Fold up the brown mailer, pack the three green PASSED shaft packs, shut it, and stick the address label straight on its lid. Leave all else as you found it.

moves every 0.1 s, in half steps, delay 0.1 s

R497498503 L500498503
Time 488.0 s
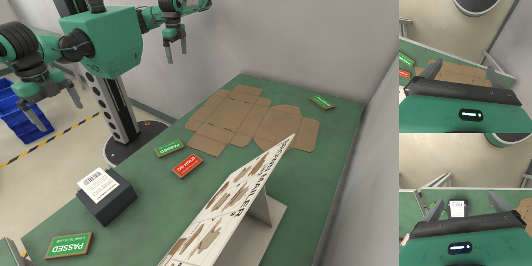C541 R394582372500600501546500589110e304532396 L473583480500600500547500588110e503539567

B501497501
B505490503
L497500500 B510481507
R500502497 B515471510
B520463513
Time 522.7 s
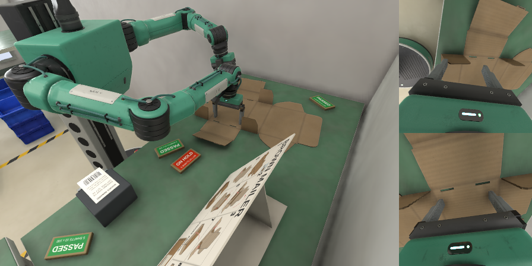C541 R525638431500600501413500549110e464578360 L532618486521597488584476452085e482562577

L550488471
L544496474
L534502481
L505506497e499496502
L473510514
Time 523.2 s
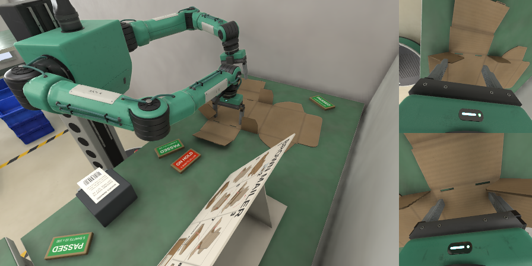C541 R525638431500600501413500549110e464578360 L543614480520597489584477451085e489561568

L439518530
L416526530498500496490
L408536505497500495500
L408538474495500493477
L414544453495500493500
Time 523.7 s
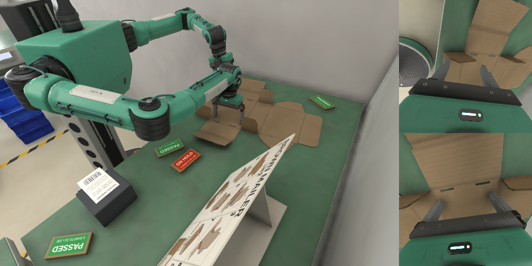C541 R525638431500600500413500549110e464578360 L527619485522597488584474452075e481563577

L427550451497500495500e518518478
L459556462498500496500e519516480
L490552474
L512526482
L522496482
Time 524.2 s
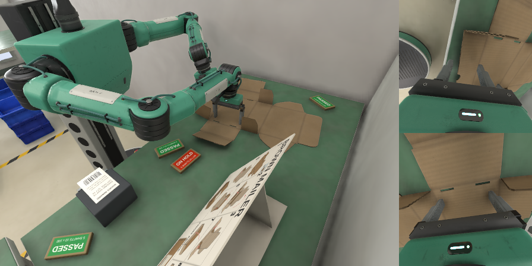C541 R525638431500600500413500549110e464578360 L512632475527595485582469453060e485568573

L525472485
L524464486
L531462481500500503500
L539470477503500505500
L542488477507500513500
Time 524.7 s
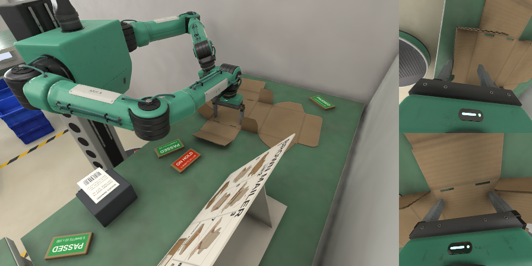C541 R525638431500600500413500549110e464578360 L519626470524596486583472452061e489565567

L538508479514500524500
L532520480517500529500
L529530480517500529500
L524542486515500525500e528510443
L518550491512500517500e522512451
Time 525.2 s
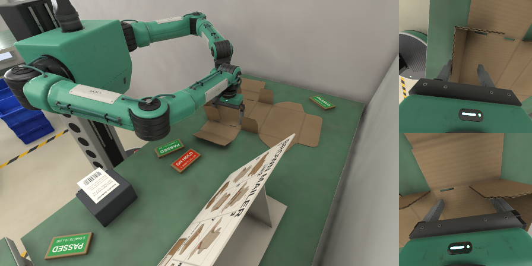C541 R525638431500600500413500549110e464578360 L527630465501600499587499450061e498566552

L511548493507498511500
R501522496 L505542497
R504508495 L504524498
R509490492500500500500
R529464480502504504500e505476507 L502514501502500501500
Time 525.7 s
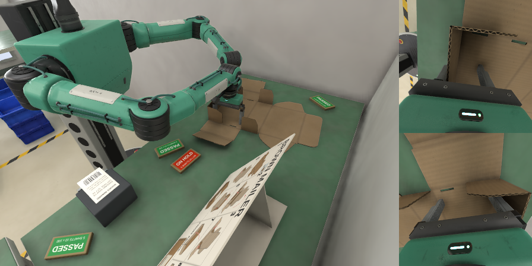C541 R525638431500600500413500549110e464578360 L529637465495600503587506451060e499568549

R549444468503506505500e510464516
R564444459505508507500
R567454452507510508500
R554464446507508508500
R533472444505506507500
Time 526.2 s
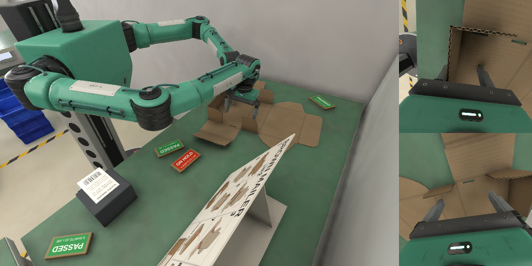C541 R540626421493600505417492555110e467571366 L529637465495600503587506450060e499568549

R506484451502504504500
R487496461
R486500479
hold
hold
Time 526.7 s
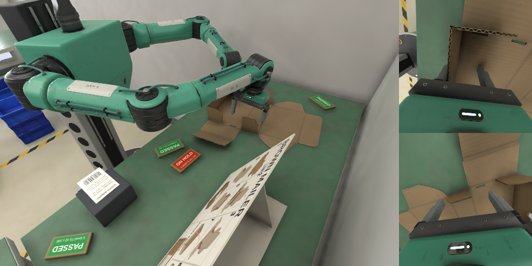C541 R541623411491599506418489557110e465570361 L529637465495600503587505450060e499568549

hold
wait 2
R501502498
hold
R501502498
hold
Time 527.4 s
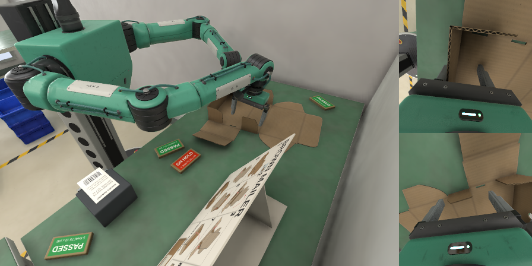C541 R541623411491599506418489557110e465570361 L529637465495600503587505450060e499568549

hold
hold
R487496507
R472492516e495492483
R464482519e494488479
R462474521502498501500
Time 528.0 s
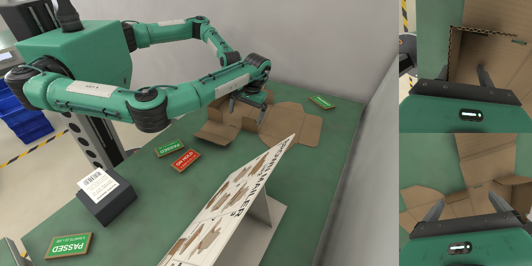C541 R539622413491599506418489557110e465570360 L529637465495600503587505450060e499569549

R456476526
R452482528
R449490528
R449498528
R449508531
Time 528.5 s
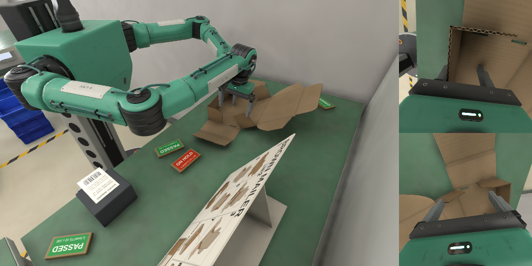C541 R528616419492600506418491556110e463568354 L529637465495600503587505450060e499568549

R450516529
R452524528502500504500
R454532525e497520495
R462536521500500503500e495518493
R471540513498500499500e497516495
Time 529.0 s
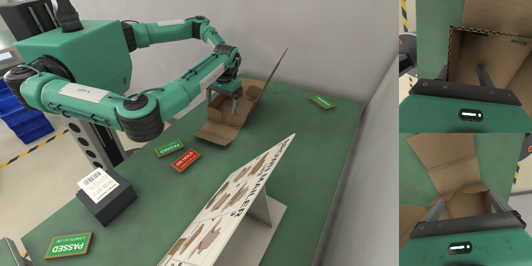C541 R515618427494600505418492557109e461570350 L529637465495600502587505450060e499568549

R484542507492500491500
R494540501487500484500
R498536499489500486500
R498534499492500491493
R500528497
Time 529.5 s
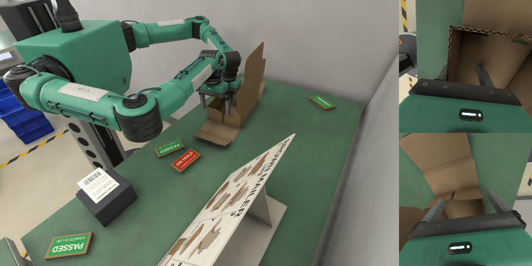C541 R512624428510599494418511557110e461569350 L529637465495600502587505450060e499569549

R502524494502498507481
R502522494
R505518494 L500510500
R505518494504500508500 L500494500
L500468500
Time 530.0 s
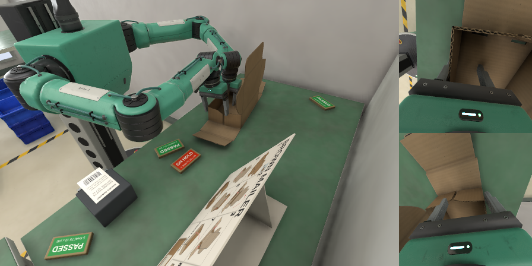C541 R512625428512599492418514556090e461569350 L529637465495600503587505450060e499569549

L501428498
L502400501502498501496
L504404508502494501500e497456507
L510424519500486500496e494460511
L521456535501476498500
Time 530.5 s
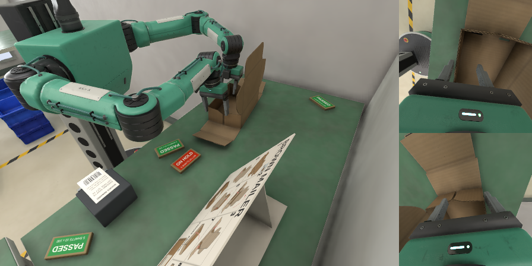C541 R513625428511599492418514556090e461569350 L529619465494600503588507452056e499561550

L529484550501466498493
L534494556501462498500
L534496556501462498496
L534496553501462498500
L536496555501462498493
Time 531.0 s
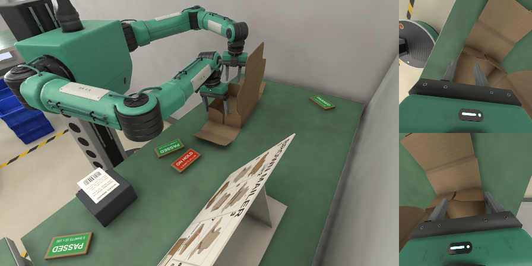C541 R513625428511599492418514556090e461569350 L537613478495600502598506480042e495558558

L537498553500462497500e485496524
L540498553500460497496
L541500551501460498500
L542504550501462498493
L545504547501462498500
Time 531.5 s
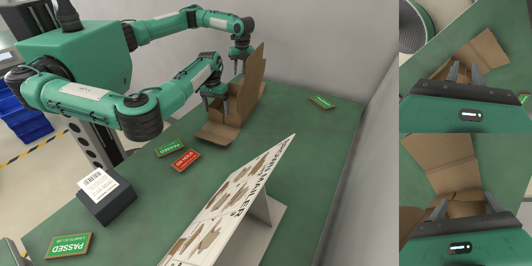C541 R513625428511599492418514556090e461569350 L547613493496600501598504517031e491558564

L547504546501462498493
L550506546501462498500
L549508545501462496497e501500498
L547512541501462496500e505500494
L545516537501460498494e505504491
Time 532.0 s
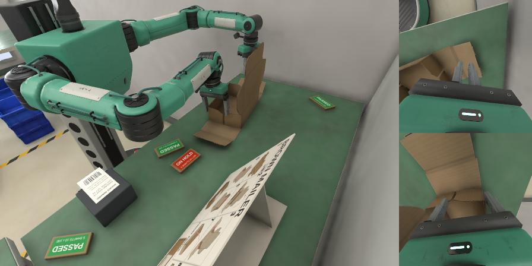C541 R513625428511599492418514556090e461569350 L561615507498600500585502553014e490559565

L539528529501460498500
L532538521500462497500
L524548512500462497500
L519552505501464498493
L513548500501472498500
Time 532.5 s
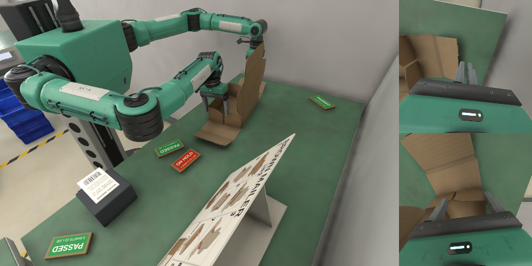C541 R513625428511599492418514556090e461569350 L570624514499600499560501580000e492564563

L507534498501480498500
L501518498501490498500
hold
hold
L498498499500500500500
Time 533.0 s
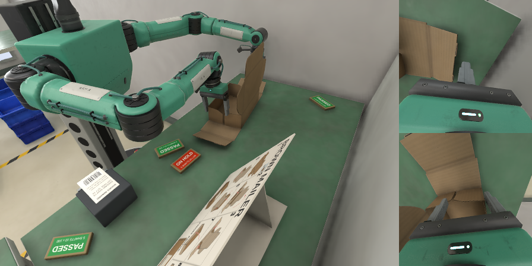C541 R513625428511599492418514556090e461569350 L572631514500600500549500587000e493566562

L500500497
L501510496
L501522493500502500500
L501528493
L500526490500502500500e506508489
L495512483e503502493
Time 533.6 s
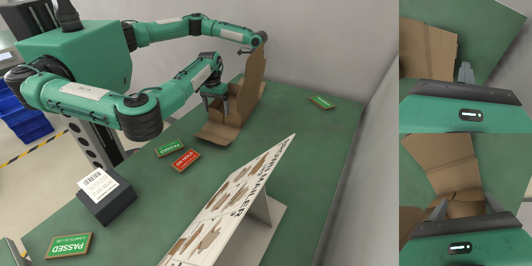C541 R513625428511599492418514556090e461569350 L572635513500600500550500587000e493568561

L489498478499502502500e501498496
L488482477491500505500e503496497
L486472476481500510500
L485468475475500515500
L481470469469500519500
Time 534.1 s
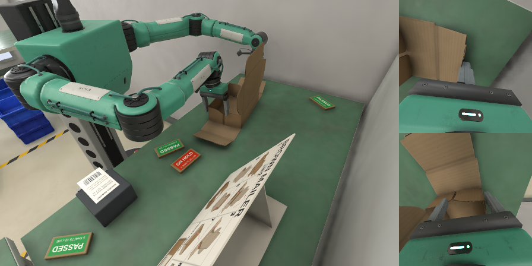C541 R513625428511599492418514556090e461569350 L569632507495599491550511586000e493567561

L476478463469500519500
L474490459471500517500
L477508461476500514500
L484522469483500512500
L488534477489502507500
